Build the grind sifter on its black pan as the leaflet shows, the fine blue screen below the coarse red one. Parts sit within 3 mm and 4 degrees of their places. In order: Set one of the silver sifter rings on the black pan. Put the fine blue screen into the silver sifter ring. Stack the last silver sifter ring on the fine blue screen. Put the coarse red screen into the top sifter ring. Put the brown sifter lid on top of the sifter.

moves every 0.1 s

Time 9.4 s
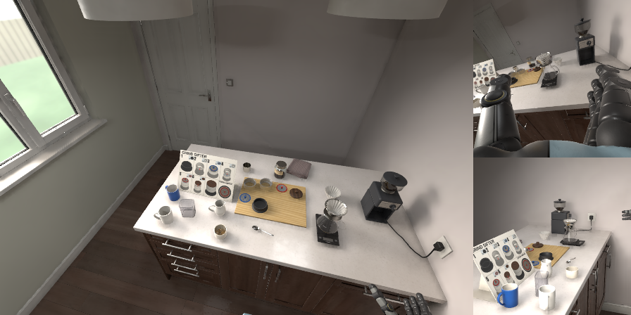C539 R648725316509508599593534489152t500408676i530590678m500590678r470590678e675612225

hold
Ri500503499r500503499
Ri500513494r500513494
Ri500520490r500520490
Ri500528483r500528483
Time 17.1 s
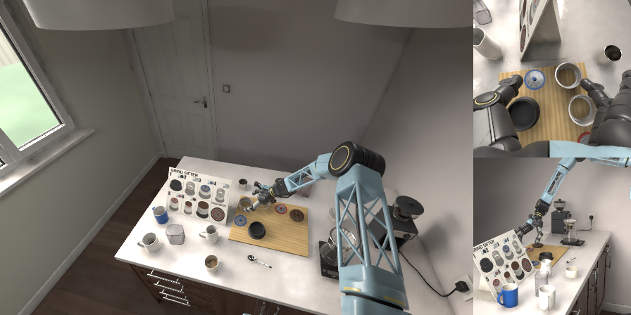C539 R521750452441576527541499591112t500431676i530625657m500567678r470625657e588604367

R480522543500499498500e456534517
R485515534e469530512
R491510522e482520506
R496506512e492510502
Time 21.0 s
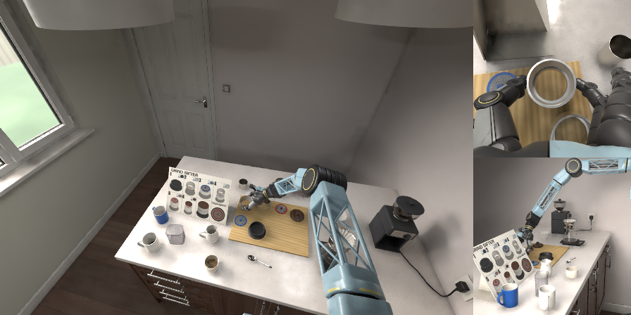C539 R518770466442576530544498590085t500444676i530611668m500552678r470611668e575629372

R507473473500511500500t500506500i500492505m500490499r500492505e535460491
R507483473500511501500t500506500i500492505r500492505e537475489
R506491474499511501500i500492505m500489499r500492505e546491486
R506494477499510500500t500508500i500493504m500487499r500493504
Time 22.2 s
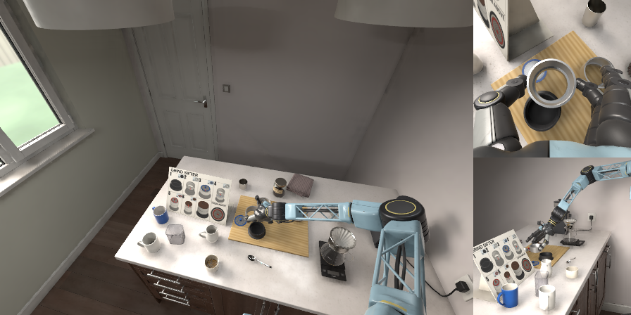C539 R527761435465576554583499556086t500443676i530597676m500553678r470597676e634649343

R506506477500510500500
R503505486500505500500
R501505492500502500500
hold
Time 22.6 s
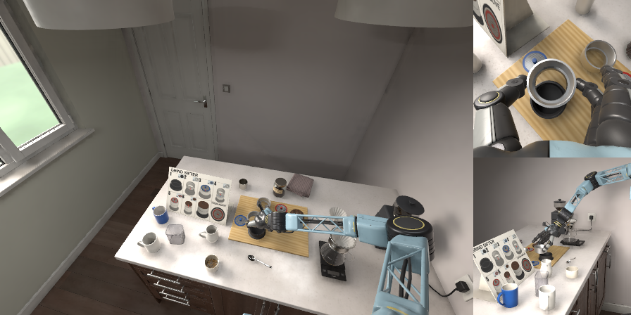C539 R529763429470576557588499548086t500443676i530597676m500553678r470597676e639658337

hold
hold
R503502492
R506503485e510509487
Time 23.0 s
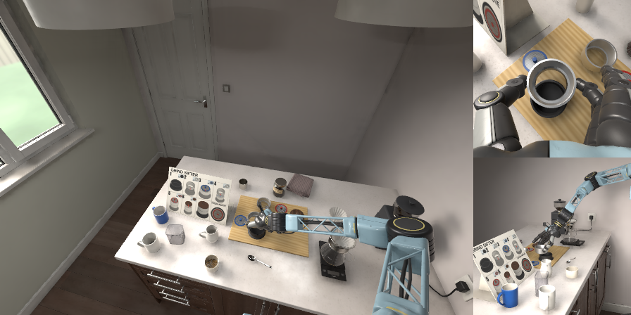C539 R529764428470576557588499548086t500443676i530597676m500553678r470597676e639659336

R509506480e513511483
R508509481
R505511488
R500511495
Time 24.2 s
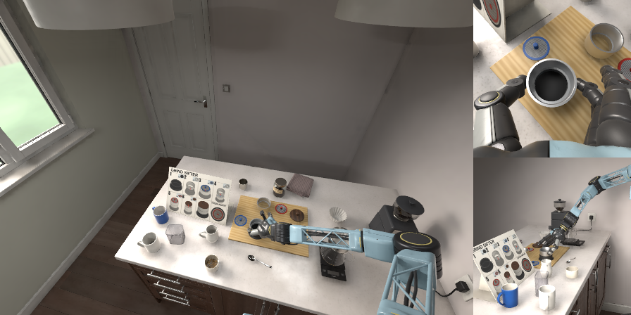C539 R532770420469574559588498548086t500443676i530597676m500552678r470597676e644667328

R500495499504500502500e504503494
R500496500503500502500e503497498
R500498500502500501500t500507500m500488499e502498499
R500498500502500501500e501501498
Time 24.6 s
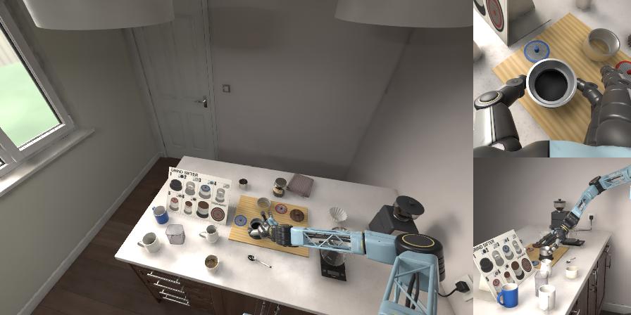C539 R532769420468571562588498548086t500444676i530597676m500553678r470597676e645668327

Re502502497
Rt500513499i500501499m500479497r500501499
Rt500521498i500502498m500467494r500502498
Rt500526497i500501499m500462492r500501499
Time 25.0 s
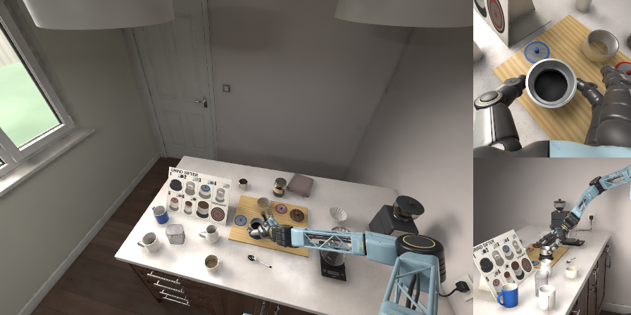C539 R532768420467570563588498548085t500444676i530597675m500552678r470597675e645668326

Ri500499500m500462492r500499500
Ri500498501r500498501
R500501501i500497501r500497501
R500502502501500499500i500498501r500498501
R500502502
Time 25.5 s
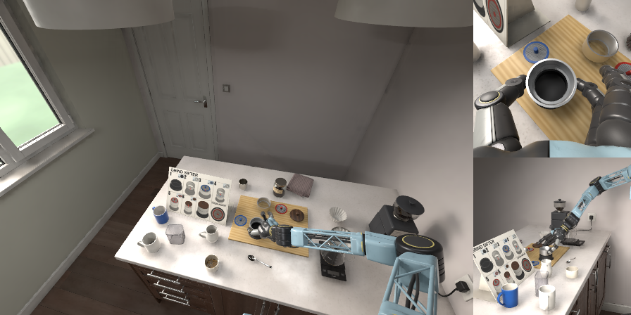C539 R532769420468570563588497548084t500444676i530595676m500551678r470595676e645669326

R500502500
hold
R500500500
hold
hold
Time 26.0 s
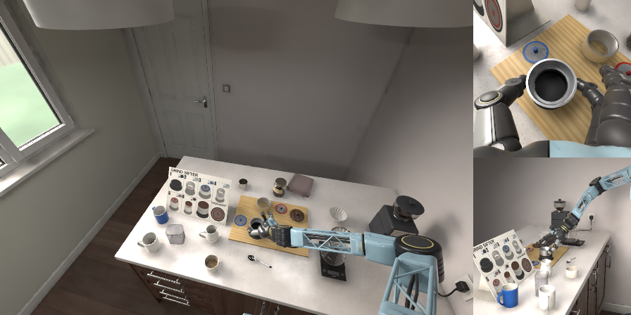C539 R532769421468570564588497548084t500444676i530595676m500551678r470595676e645669326

R500501500
R499503500
R499505500e497499504
R499506499e496496506
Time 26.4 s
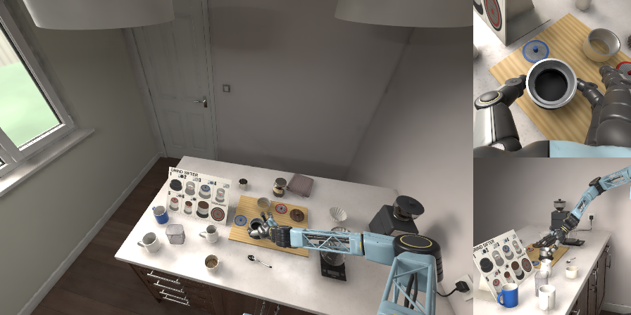C539 R532770421468570564588497548084t500444676i530595676m500551678r470595676e644669327

R500505500e496493507
R500504501e496493507
R500502501e497496505
Re499497503
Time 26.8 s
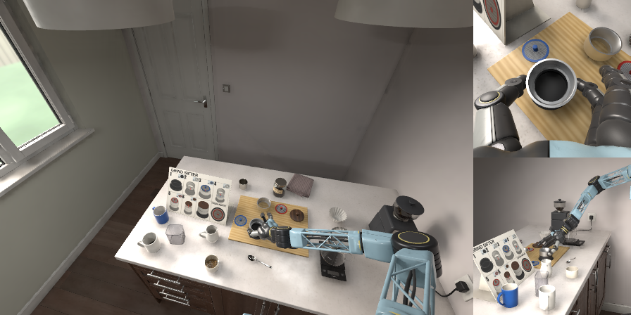C539 R532772421468570564588497548084t500444676i530595676m500552678r470595676e643667329

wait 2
Rt500519498m500471495
Rt500506500m500490500
Rt500499500m500500501
Rm500501500
Rt500499500
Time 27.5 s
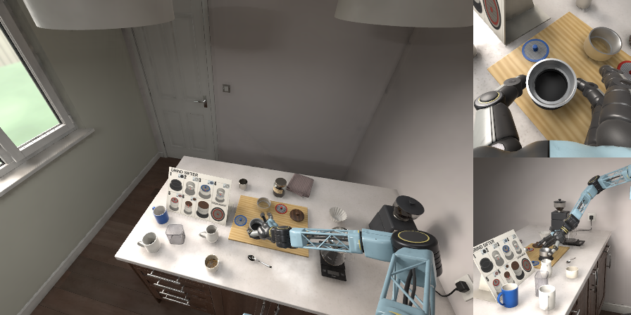C539 R532772421468570564588497548088t500442676i530595676m500554678r470595676e643666330

R500501500m500500499
R500499500t500499501m500501500
R500491500
R500481500e503486502
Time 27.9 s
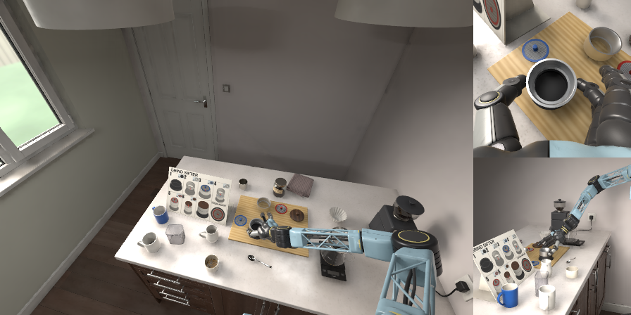C539 R532771421468570564588497548090t500441676i530595676m500555678r470595676e643665330

R500477500e504483502
R500479500t500497500i500508496m500501500r500508496e503482503
R500487500t500493499i500517491m500505500r500517491e501488503
R500494500t500492499i500517490m500507500r500517490e501494501
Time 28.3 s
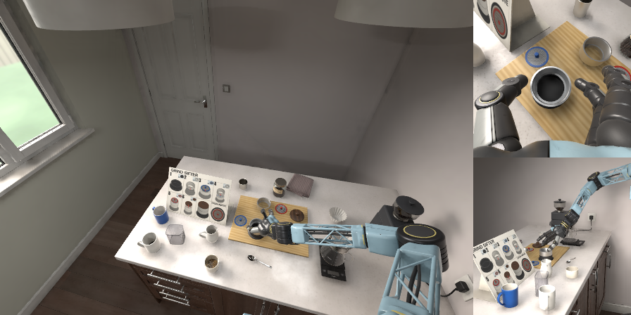C539 R532763421468570564588497548092t500440677i530599674m500555678r470599674e644659331

Ri500516489r500516489e500500500
R500499500i500514489r500514489
Rt500499500
Rt500501499
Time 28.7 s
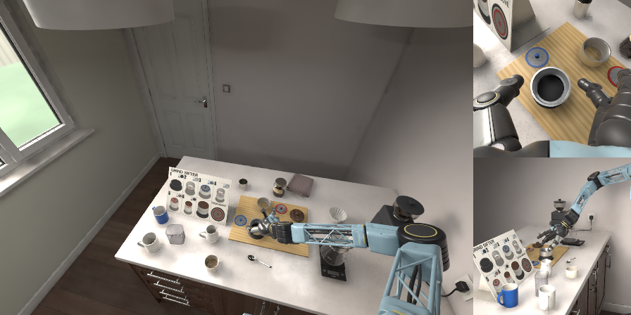C539 R532762421468570564588497548106t500432676i530621660m500562678r470621660e645659331

R499500500499500499500t500502500i500504497m500498500r500504497
R495497504497501498500t500505500m500494500
R489496509494501497500t500508500m500491500e482480524
R482497514490502495500t500511500m500489500e470478534
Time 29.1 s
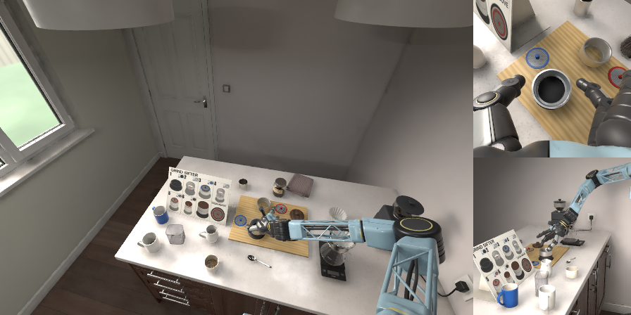C539 R530761422470573561588497547097t500437676i530625657m500557678r470625657e641654336

R477499517487502492500t500510500m500489500e459473542
R475502519485502491500t500508500m500488500e450473545
R474505519484503491500t500506500m500488500e444472544
R475507519484503491500t500506500m500488500e440474541
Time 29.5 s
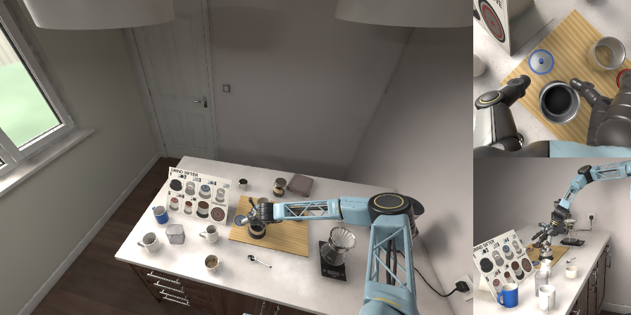C539 R522762429479585548589497545076t500446676i530625657m500545678r470625657e623644353

R475509519484503490500t500508500m500488500e438481536
R475512519485503490500t500510500m500488500
R476512518486503491500t500512500m500488500
R482511513489502494500t500512500m500495500
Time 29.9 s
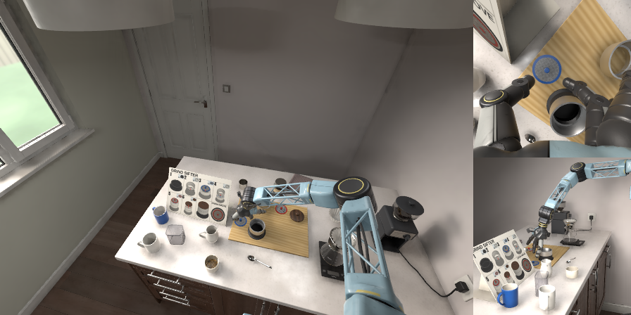C539 R511768437494596526591495541050t500456676i530625657m500529678r470625657e598641366

R488509509493501496500t500512500m500495500
R494506504t500512500m500498500
R497503501t500502499m500497499
R499501501t500508498i500496504m500486496r500496504
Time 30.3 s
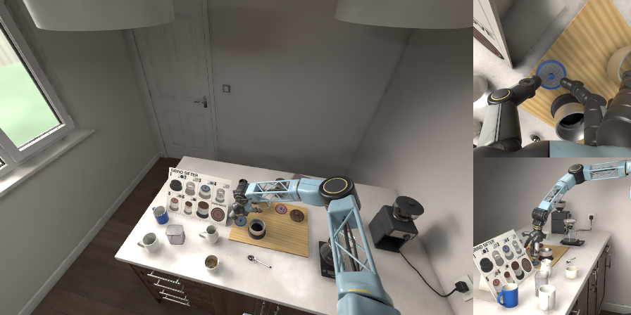C539 R507771440497598520591494540034t500468676i530625657m500525678r470625657e589644368

R500501500500500500500t500503500i500501500m500499500r500501500
R500500500t500504500m500502501
Rt500500501i500501499m500506502r500501499
Rt500506498i500498501m500492497r500498501
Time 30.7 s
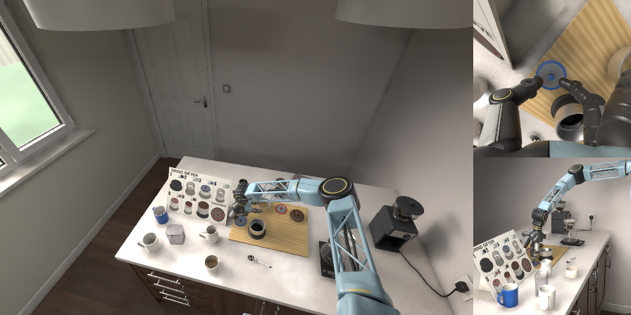C539 R507771440497598520591494540028t500471676i530624658m500522677r470624658e589644368

Rt500501500i500501499m500502500r500501499
R501503500t500503500m500500501
R501508499t500500501m500504502
R501514499t500503499i500502498m500494498r500502498
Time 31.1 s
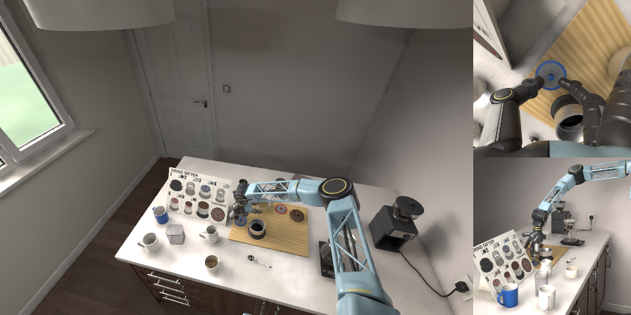C539 R507772440498598520591494540025t500473675i530622660m500522678r470622660e589645369

R501517500t500500501i500502498m500499500r500502498
R501516500
R500513500t500505499i500502498m500494499r500502498
R500508499t500501500i500503497m500502501r500503497
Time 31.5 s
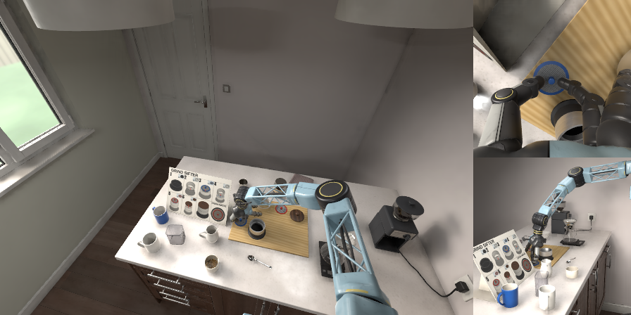C539 R507779440498598519591494540022t500474676i530621660m500519677r470621660e587649368

Rt500502500i500505496r500505496
R501502500
Ri500504496r500504496
Ri500501499r500501499
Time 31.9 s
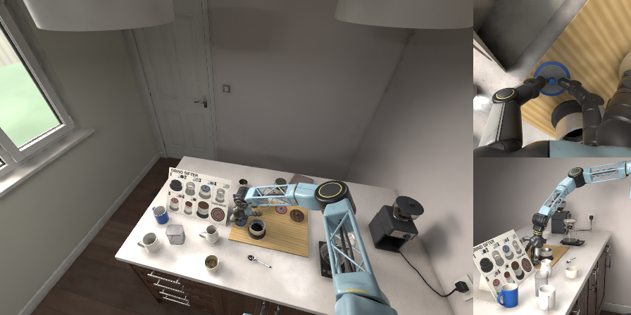C539 R507779440497598520591495540021t500477675i530625657m500521678r470625657e587650369

Rt500499501
hold
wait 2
Rt500502501m500496500
Rt500504501m500495500
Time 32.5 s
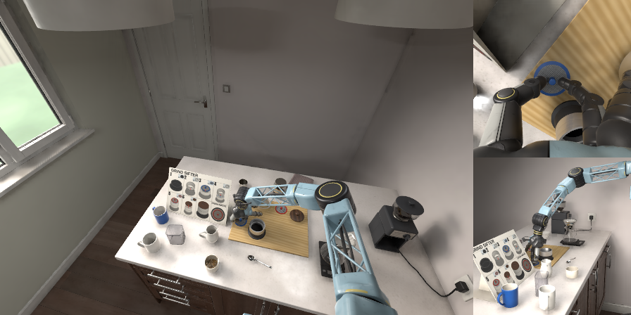C539 R507779440497598519591495540019t500478676i530625657m500520678r470625657e587650369

Rt500504500m500495500
Rt500505500m500495500
Rt500504498i500499501m500493497r500499501
Rt500511495i500495505m500481491r500495505
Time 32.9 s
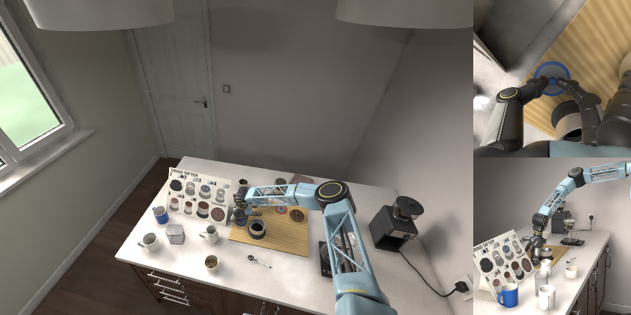C539 R507779440497598519591495540011t500482675i530624657m500516678r470625657e587650368

Rt500517492i500493506m500472486r500493506
Rt500514494i500492507m500476488r500492507
R500496499t500515494i500490507m500475488r500490507
R501488499i500493505m500474488r500493505
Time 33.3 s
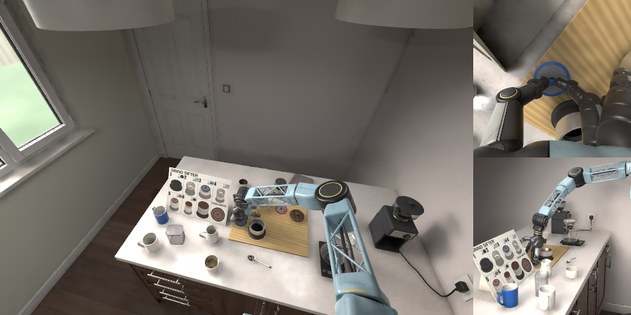C539 R507779439497598520591494540007t500484674i530613667m500514677r470613667e587650368

R503476499i500494504r500494504
R505463497500501500500i500492505m500475488r500492505e514476499
R510456493500504500500t500514494m500479490e521471496
R517456487500508500500t500512495i500494504m500483493r500494504
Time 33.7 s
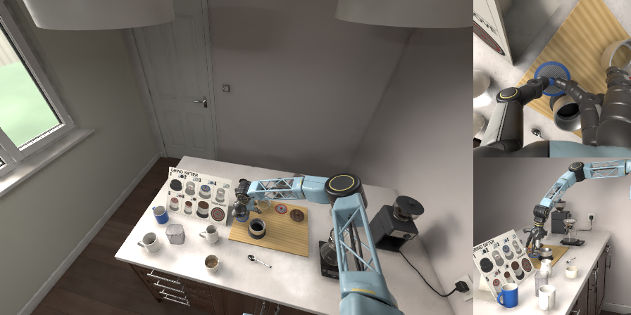C539 R510763437498598520593494536007t500483675i530605672m500513677r470605672e593640368

R525464482499512500500t500513495i500495503m500481492r500495503
R532478477499515500500t500515494m500479490
R535492474499516499500t500514494i500499500r500499500
R535504474499516499500m500480491e527497488
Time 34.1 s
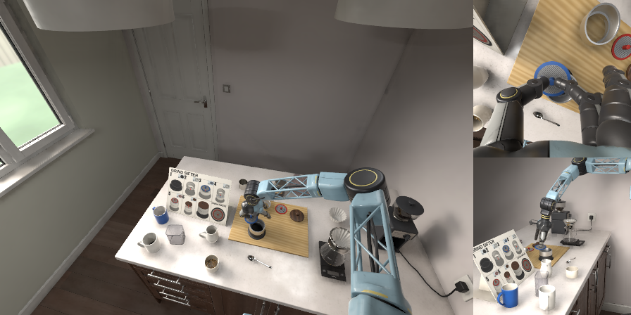C539 R521756429502598521598494519007t500483675i530601674m500514677r470601674e605629363

R529510478499514500500i500499500r500499500e523503489
R520511485499509500500i500497501r500497501
R511508492499504500500
R504503497i500496502m500481492r500496502
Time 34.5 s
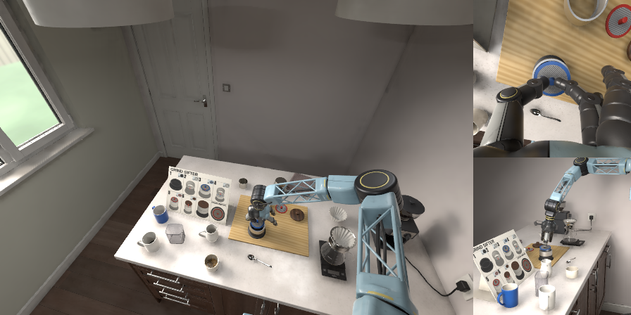C539 R531758422504598520600495505007t500483675i530598675m500514677r470598675e612628360

R502503498t500509496i500496502m500488495r500495502
Rt500505498i500496502m500494498
hold
hold
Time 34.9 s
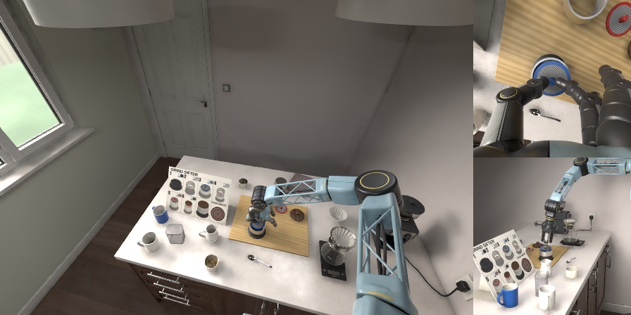C539 R531758422504598519600495505009t500483675i530595677m500515677r470594677e612629360

R499506499m500492497
R499513499
R499518499
R500519500
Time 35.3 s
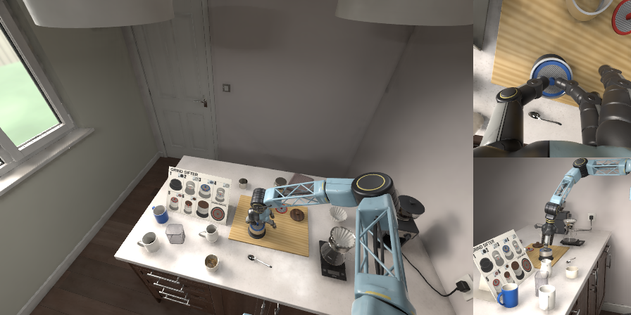C539 R531764421504598519600495505009t500483675i530594677m500515677r470594677e611632360

R500516500
R500511500
R500505499
R500502499
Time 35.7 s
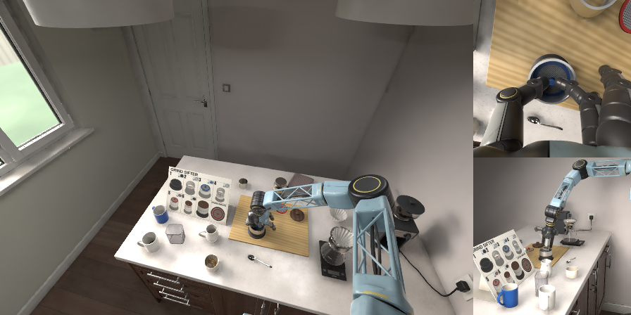C539 R531768422504598519600495505009t500483675i530594677m500515677r470594677e610635361

hold
hold
Rt500503499m500496499
Rt500499500m500499500
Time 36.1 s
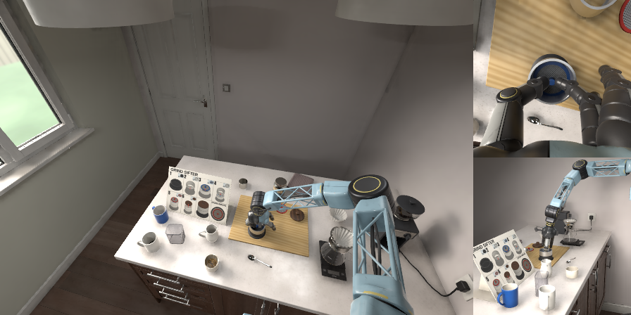C539 R531768422504598519600495505010t500483675i530594677m500515678r470594677e610635361

Rm500501500
Rt500499500
Rt500499500m500501500
Rt500499500
R500495500t500499500
R500486500m500501500
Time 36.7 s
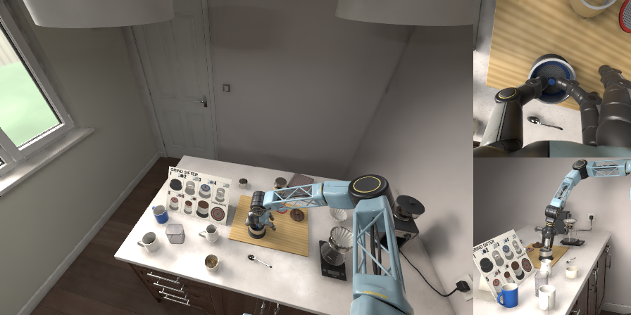C539 R531767421504598519600495505013t500481675i530594677m500517678r470594677e610635361

R501480500i500507496m500502500r500507497e504488499
R501479500t500499500i500517491r500519490e506490498
R500485500i500519489r500523486
R499492500t500498501i500518488m500501500r500520486
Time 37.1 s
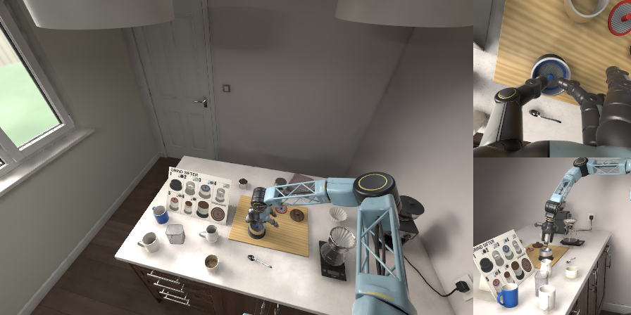C539 R531760422504598519600495505015t500480675i530609669m500518678r470609669e612631360

R499497500i500513490r500513490
Ri500511491r500508493
Rr500505496
hold
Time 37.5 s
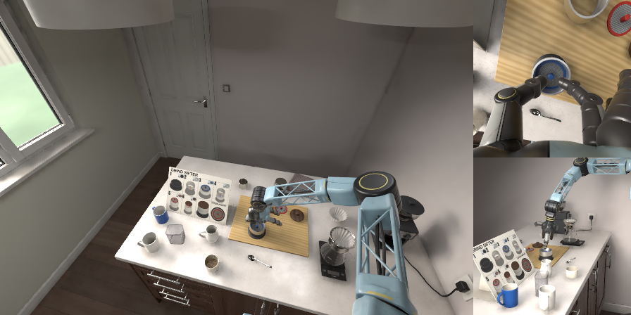C539 R531760422504598519600495505017t500478676i530623659m500519678r470623658e612630360

Ri500502498r500502499
R501499503501502499500t500497500m500504500
R504497509503503499500t500493500m500507500
R506496517506506499500t500490500m500510500
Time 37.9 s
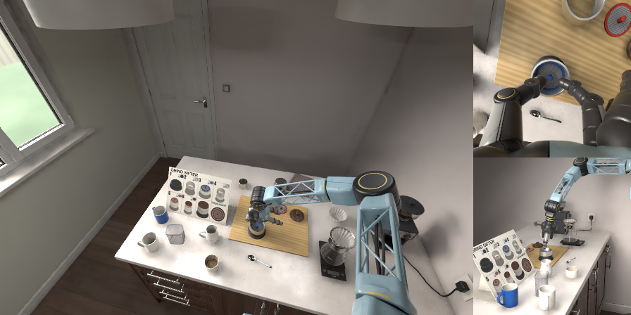C539 R531759423506598520600494503020t500477676i530624657m500521678r470625657e611630360

R508496524509509499500t500489500m500511500
R509498529511511498500t500488500m500512500
R510500530512512497500t500488500m500512500
R509503530512512497500t500487500m500512500e490510505
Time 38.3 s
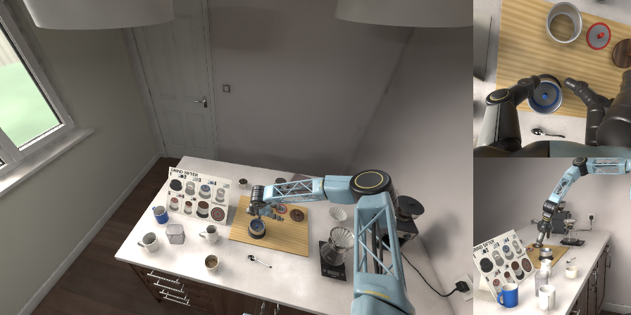C539 R535758433511594531599492489045t500465676i530624657m500534678r470625657e609630362

R509504530513512497500t500487500m500512500
R509505529513513498500t500487500m500512500
R509505529513513498500t500488500m500512500
R509507528513512497500t500488500m500512500e485520506
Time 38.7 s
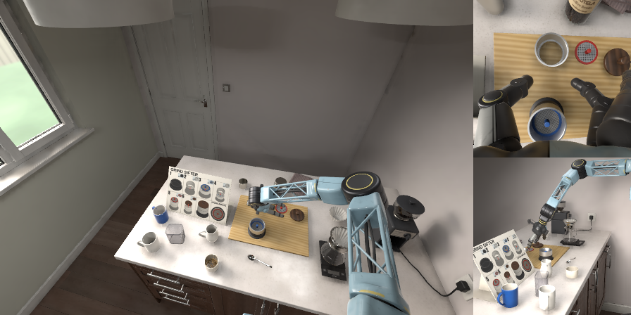C539 R539759448522586545594493467077t500449676i530624657m500550678r470625657e604635364

R509508529513512497500t500488500m500511500
R509510528513512497500t500487500m500511500
R509509527512512497500t500489500m500510500
R507509522510510498500
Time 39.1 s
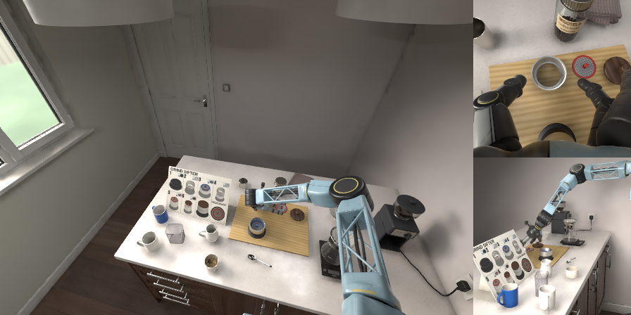C539 R544761460534577554587496451104t500436677i530624657m500563678r470625657e596642366

R505507517507506498500t500496499
R504505511504503499500
R502503506
Rt500499500
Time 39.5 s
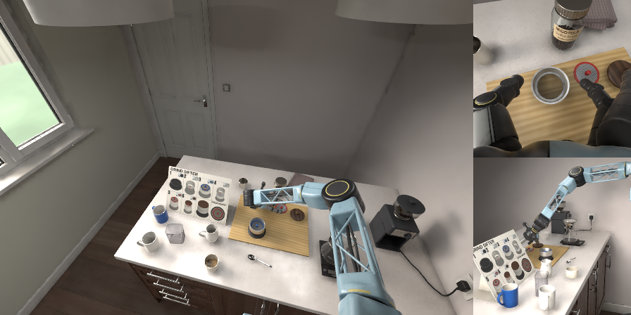C539 R545764465538573557584499445111t500432676i530624657m500566678r470625657e592646367

hold
hold
hold
hold
R500507502t500504500m500497500
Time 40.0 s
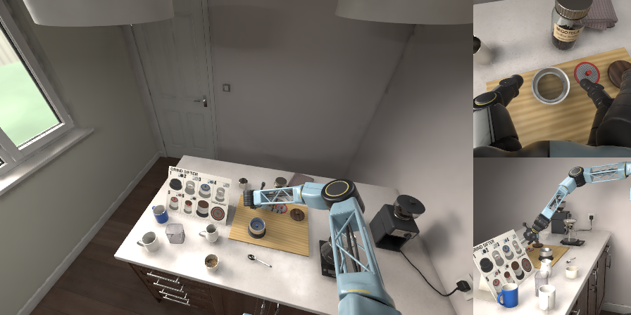C539 R545764465538572557584499445112t500431676i530624657m500566678r470625657e592647367

R500515503t500503500
R500520502t500511501i500497503m500485501r500497502
R500520500t500502500i500501500m500499500r500500499
R500517499t500503500i500500501m500494500r500500499e496515498
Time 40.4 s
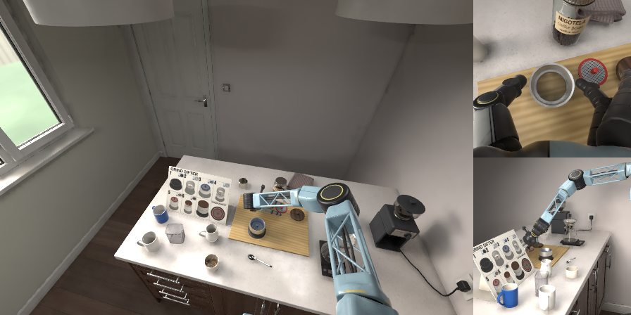C539 R545771466538573557584499445096t500438676i530624658m500557679r470622659e590652367

R499514499t500498499i500501499m500505499r500503498
R500507500
Rt500499500i500501499
Ri500504496
